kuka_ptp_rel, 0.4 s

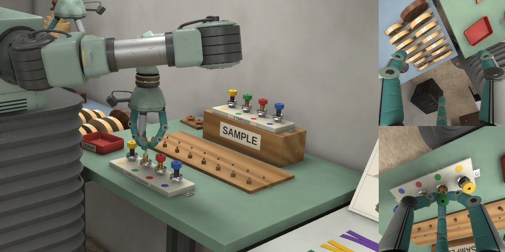R joints 103 46 -107 137 -118 93 -158, 346 -190 84, -1 0 -100, 78 62 0, 17, tips 0 -16 146, 16 9 146, -13 8 146. L joints 121 51 -96 121 -104 118 -60, 382 231 260, 0 0 -100, 0 -100 0, 142, tips 0 82 147, 71 -41 147, -71 -41 147. Torso joints 302. Base. Camera -494 -1268 559, 64 70 -30, 75 -66 4

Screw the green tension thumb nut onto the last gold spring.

R: PTP_REL {A1 -0.47, A2 0.19, A3 -0.40, A4 -0.04, A5 -0.63, A6 -0.32, A7 0.00}
R: GRIP(2.8)
